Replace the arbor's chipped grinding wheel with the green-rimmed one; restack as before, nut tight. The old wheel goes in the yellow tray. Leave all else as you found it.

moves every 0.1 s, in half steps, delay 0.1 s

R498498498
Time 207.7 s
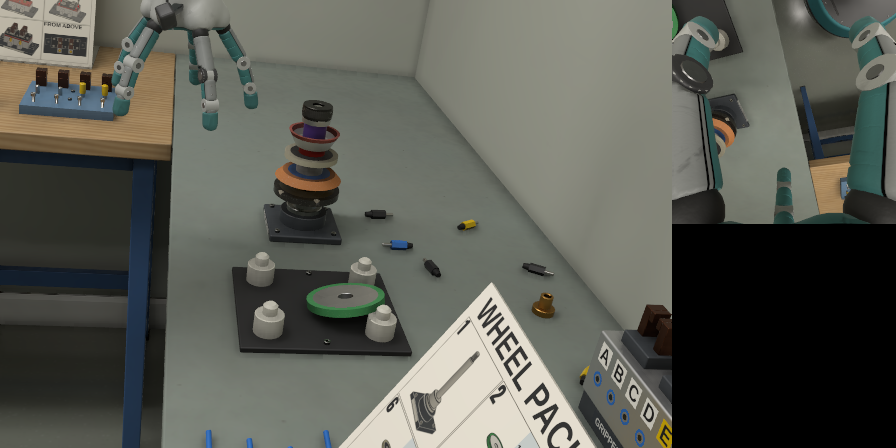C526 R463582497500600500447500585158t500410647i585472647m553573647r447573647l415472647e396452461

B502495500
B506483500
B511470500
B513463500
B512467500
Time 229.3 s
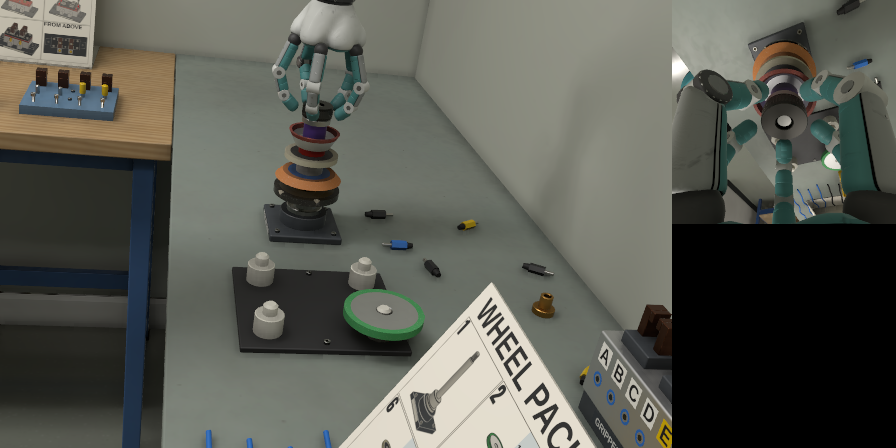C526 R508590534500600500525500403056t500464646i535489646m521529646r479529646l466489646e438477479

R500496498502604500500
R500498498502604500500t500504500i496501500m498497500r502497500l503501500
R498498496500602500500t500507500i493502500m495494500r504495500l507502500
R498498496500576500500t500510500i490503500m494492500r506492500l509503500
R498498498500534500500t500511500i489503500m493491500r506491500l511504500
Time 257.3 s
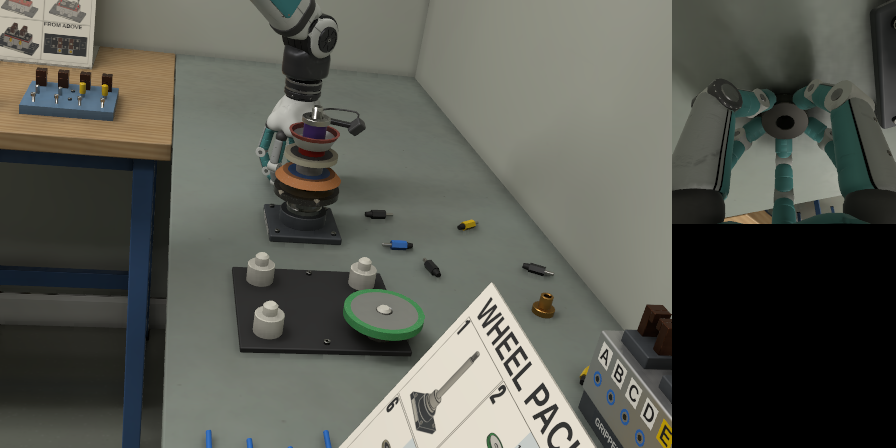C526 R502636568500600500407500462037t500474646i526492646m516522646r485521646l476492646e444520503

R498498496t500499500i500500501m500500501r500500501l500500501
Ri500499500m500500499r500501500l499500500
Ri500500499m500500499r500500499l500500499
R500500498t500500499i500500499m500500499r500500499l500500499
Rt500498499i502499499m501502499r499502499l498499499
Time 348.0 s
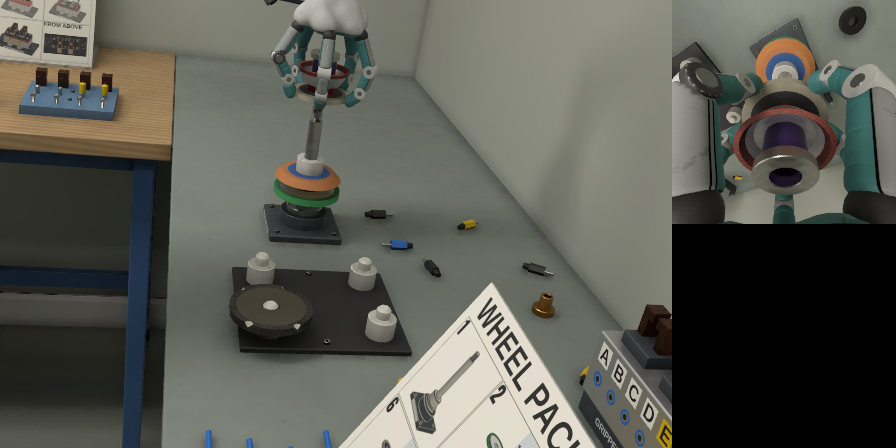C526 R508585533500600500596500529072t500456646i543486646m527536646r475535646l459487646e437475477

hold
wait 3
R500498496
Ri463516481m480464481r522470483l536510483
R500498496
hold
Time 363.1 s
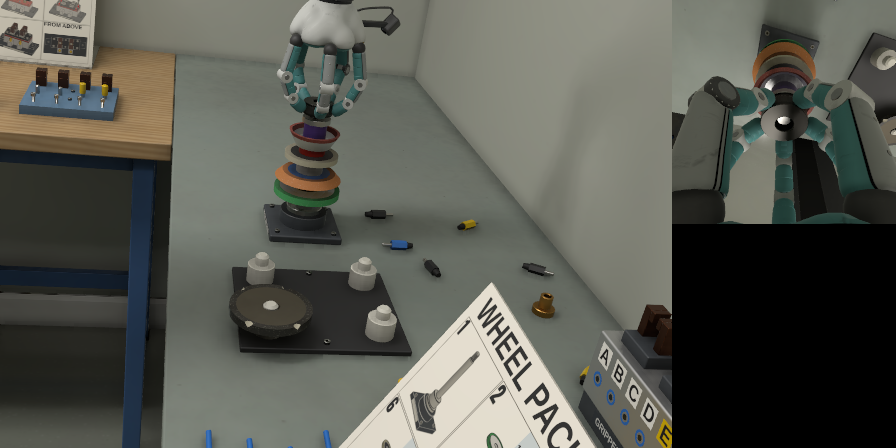C526 R508590534500600500439500421040t500472646i527491647m517522646r484522646l474492646e438477478

Rt500500499i500500499m500500499r500500499l500500499
R500502496500492500500t500498499i502499499m501502499r499502499l498499499
R500500496500456500500t500493500i507498500m504506500r496505500l494497500
R500498496500416500500t500492501i508498500m504507500r496507500l492497500
R498498496502398500500t500495501i505498501m503505501r497505501l494498501
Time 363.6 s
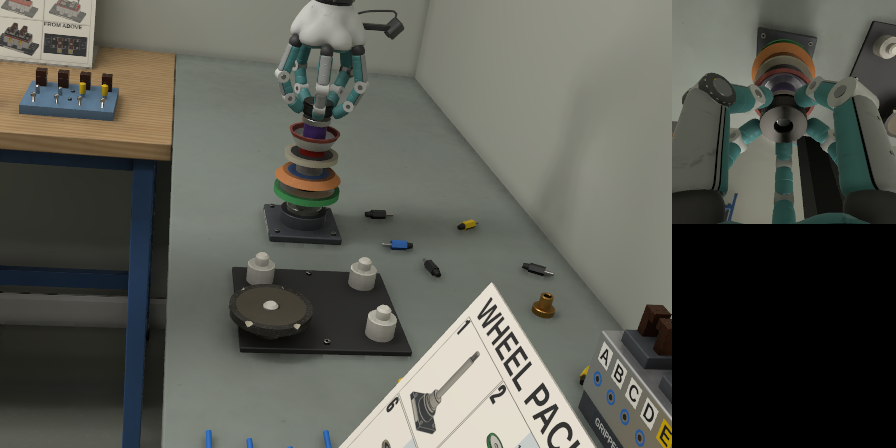C526 R508590533500600500447500415046t500469645i529490646m519524646r482525645l471491645e438477479

R498498496502396500500t500499501r499502501l498499501
R500498498500396500500
R500496498500396500500
R498498498500396500500
R498498496500396500500
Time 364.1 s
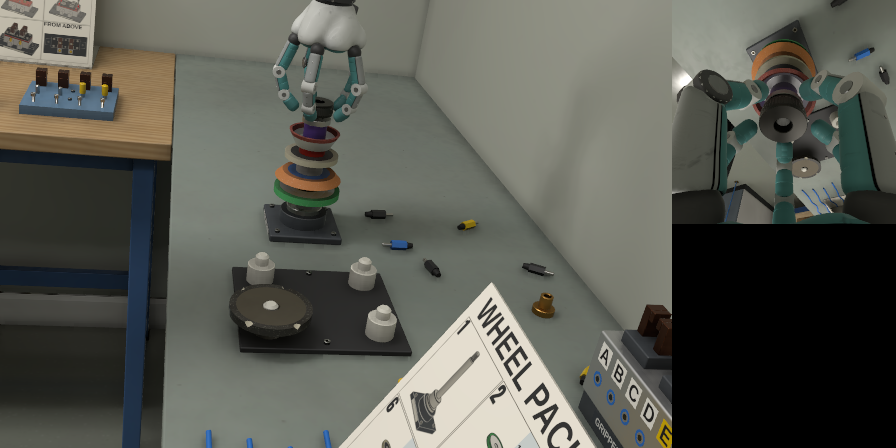C526 R508590533500600500550500414056t500464647i534489647m522529647r479529647l466489647e438477478

R498498498500396500500
R500498498502396500500
R500498496502396500500
R500498496500396500500
R500498498500396500500
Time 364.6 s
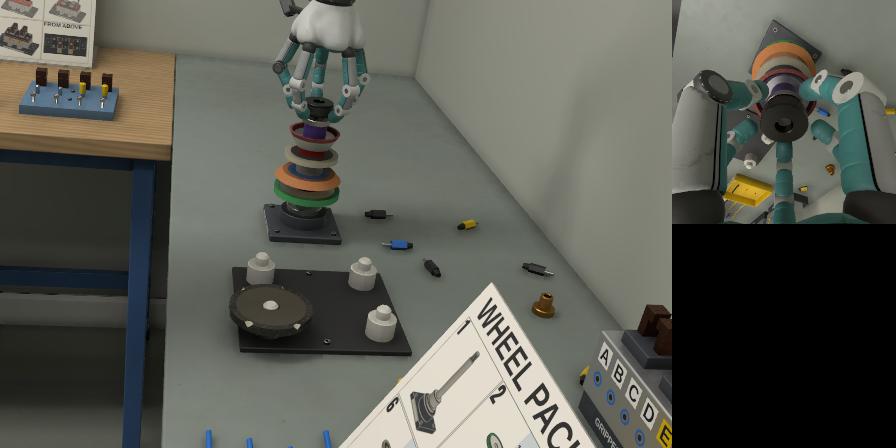C526 R508590533500600501600500495056t500464647i534489647m522529647r479529647l466489647e438477478

R498498498500396500500
R498498496500396498500
R498498496500396498500
R500498498500396500500
R500498498500396500500
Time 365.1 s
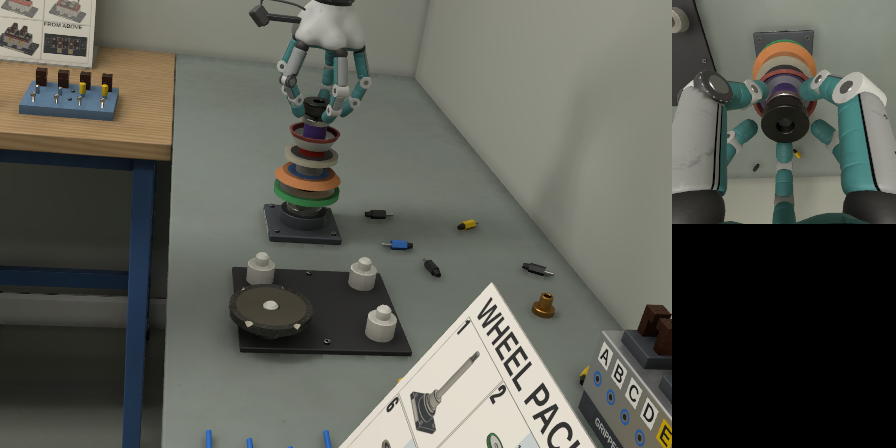C526 R508590533500600500558500581056t500464647i534489647m522529647r479529647l466489647e438477478

R500498498500396500500
R498498496500396500500
R498498496500396500500
R500498498500396500500
R500498498500396500500
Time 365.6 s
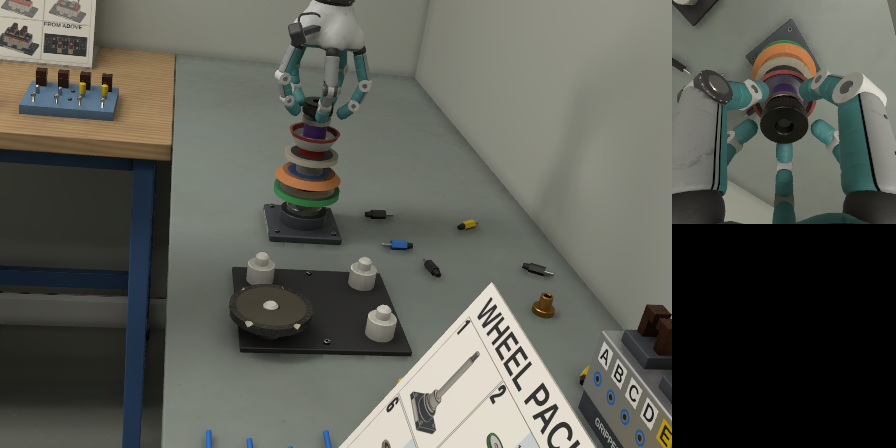C526 R508590533500600500464500593056t500464647i534489647m522529647r479529647l466489647e438477479

R498498498500396500500
R498498496502396500500
R498498496502396500500
R500498496500396500500t500501500i499501500r500499500
R500498498500396498500t500504500i495502500m497497500r502496500l504502500
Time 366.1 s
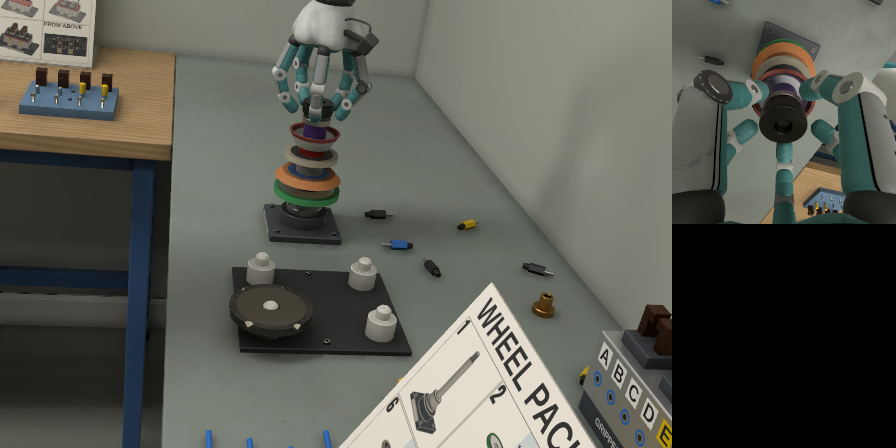C526 R508590533500600500402499520056t500464647i534489647m522529647r479529647l466489647e438477478

R498498498500396498500t500508500i492503500m495494500r504494500l507503500
R498498498500424500500t500510500i490503500m494492500r506492500l510503500
R500498498500466500500t500511500i489503500m494491500r507491500l511503500
R500498496t500499500i494502500m496494500r503496500l505502500
Rt500507496i490503495m495493496r506492495l509503495
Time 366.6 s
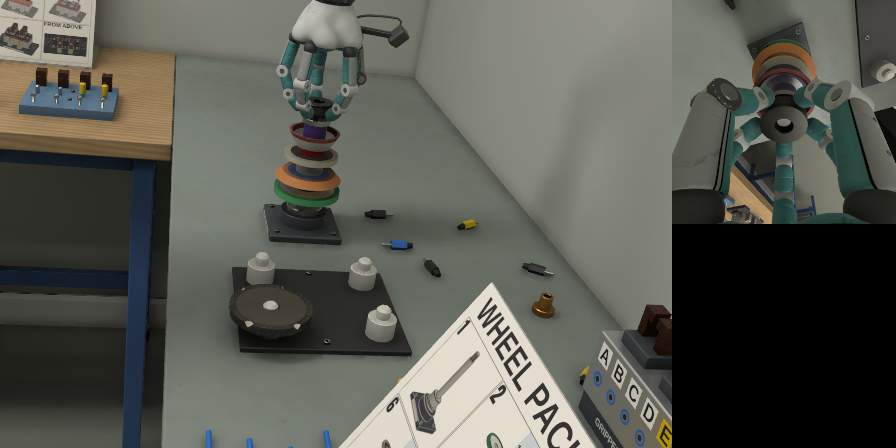C526 R508590533500600500410500457040t500473648i526492648m516523648r483523648l474491648e438477479

Rt500519490i476507485m487481487r515480486l523508486
R500500496502528500500t500528484i464511474m480472476r522471475l535512475
R500498496502572500500t500529482i462511472m478470474r524469473l537513473
R498496496500598500500t500528483l537512474
R498496496500604500500i463511473m478471475
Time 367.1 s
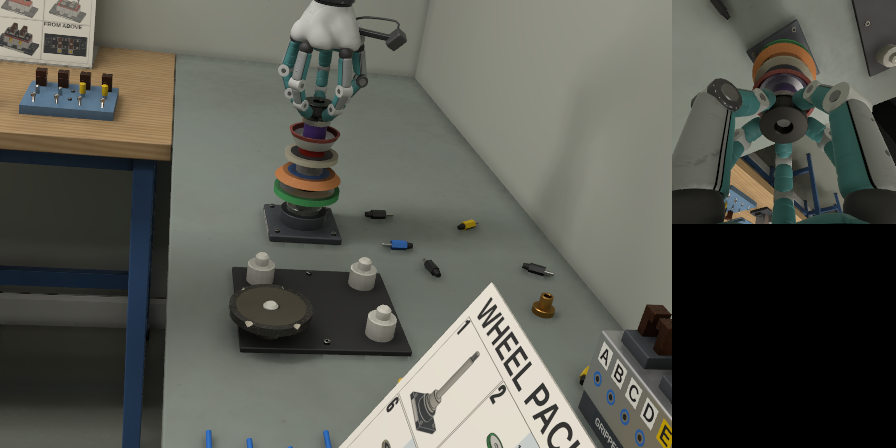C526 R508591533500600500400500491036t500474646i525493647m515521646r484521646l475492646e438477478

R498496496500604500500l536511474
R498496496500604502500
R500496496500604502500
R500496496500604500500
R498496496500604500500
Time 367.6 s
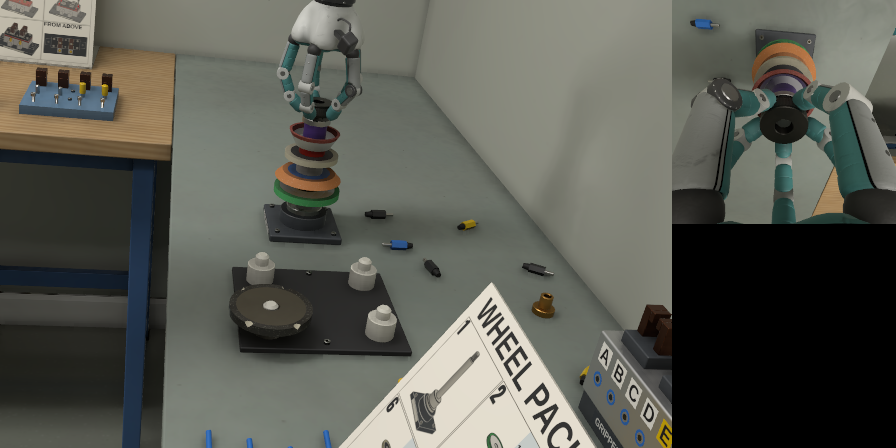C526 R508591533500600500438500578037t500474646i525493647m515521646r484521646l475492646e438477479

R498496496500604500500
R500496496500604500500
R500496496500604500500
R500496496500606500500
R500496496500606500500i462509473
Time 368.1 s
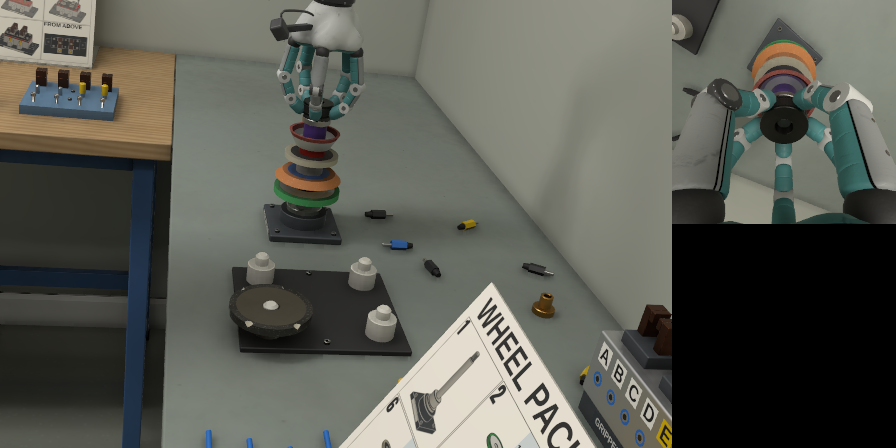C526 R508591533500600500532500595037t500474646i525493647m516521646r484521646l475492646e438477479

R500496496500604500500
R500496496500604500500
R500496496500604500500
R500496496500604500500
R500496496500604500500
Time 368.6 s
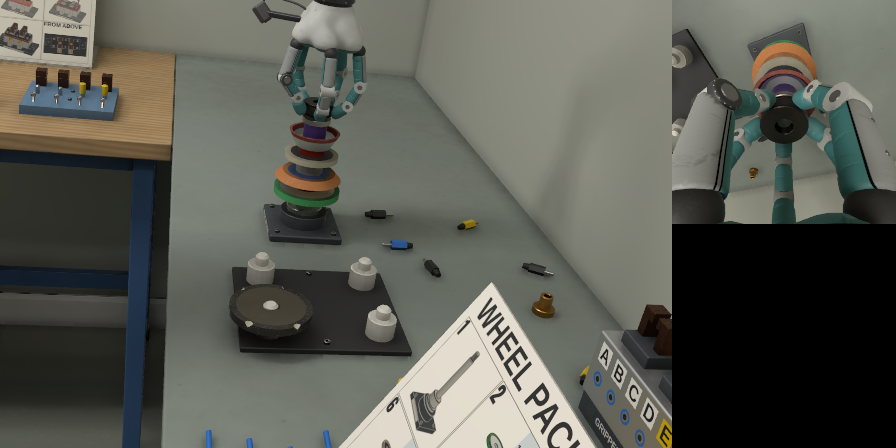C526 R508591533500600500597500525036t500474646i525492647m516521646r484521646l475492646e438477479

R500496496500604500500
R500496496500604500500
R500496496500604500500m476472475
R500496496500604500500
R500496496500606500500
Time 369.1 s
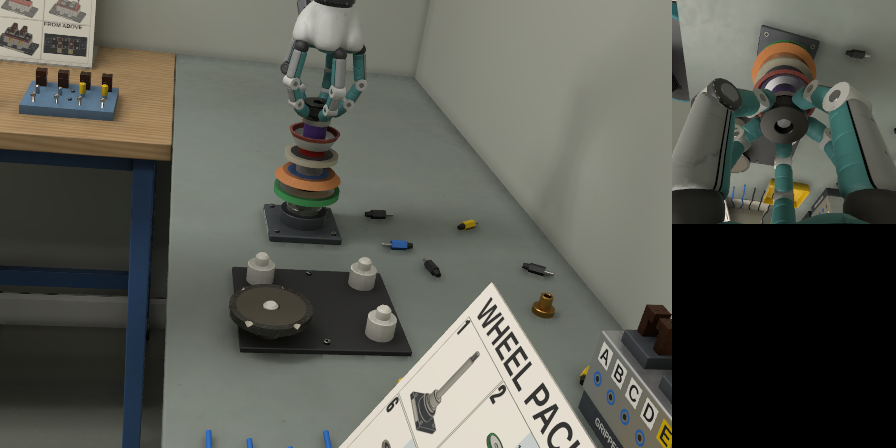C526 R508591534500600500574501433036t500474646i525492647m515521646r484521646l475492646e438477479

R500496496500606500500
R498496496500604500500
R498496496500604500500
R498496496500604500500t500517492i475506486m485481487r516480487l524507487
R498496496500604500500t500503499i495501499m497496499r503496499l505501499
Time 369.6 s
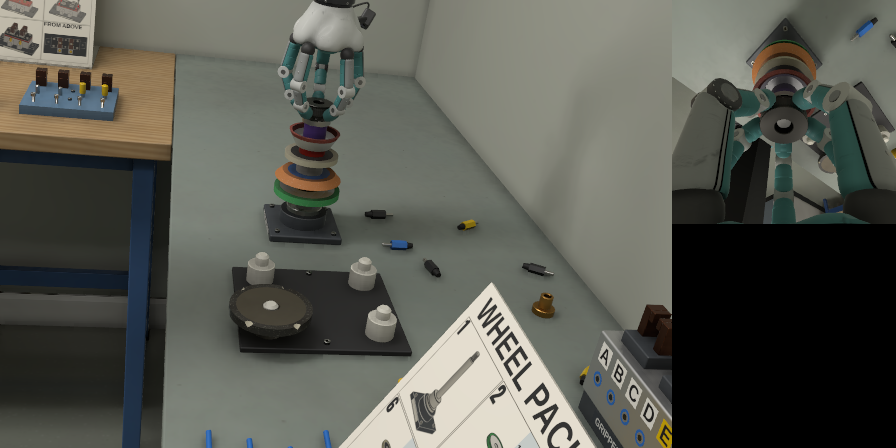C526 R508591534500600500483500401036t500474646i525492647m515521646r484521646l475492646e438477478

R498496496500590500500t500499500i501500500m500501500r499500500l499500500
R500498496500552500500
Rt500500499m500501499r500500499
Ri500500499r500500499l500500499
R498498496500486500500t500497499i503499499m502503499r498503499l497499499
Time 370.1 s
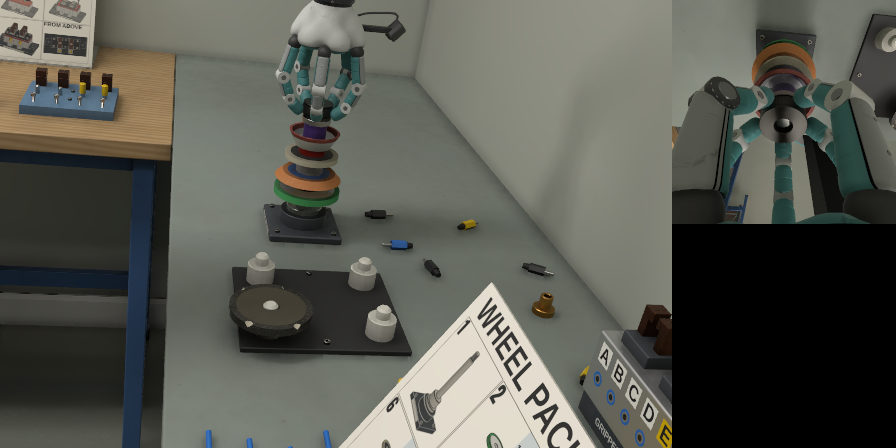C526 R508591533500600500436500423042t500471647i527492647m517523646r482523647l473491647e438477478

R498498496500448500500t500492499i509497499m504507500r496507499l493498499
R500496498500412500500t500492500i508497500m504506501r496506500l492498500
R500496498500398500500t500496501i505498501r498504501l495499501
R498498498500396500500l499499501
R498500498500396500500
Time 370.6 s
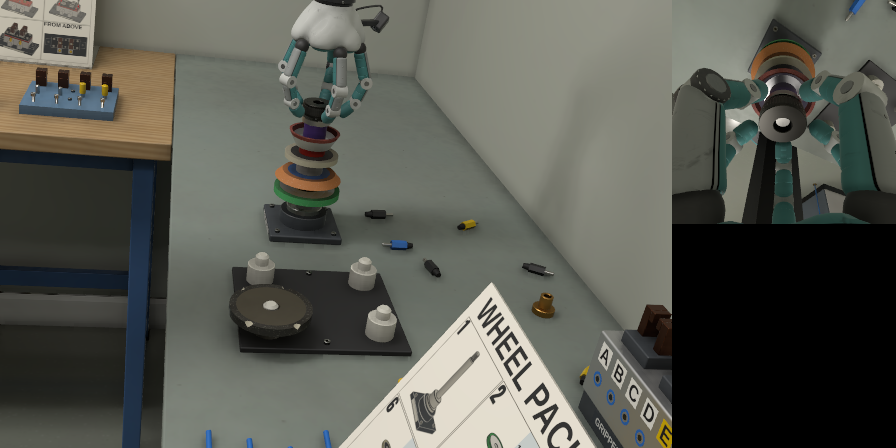C526 R508591533500600500487500401056t500463646i534489647m520529647r478529646l465489646e438477478

R500498498502396500500t500501500i499500500
R500498496502396500500
R500498496500396500500
R498498498500396500500
R498498498500396500500
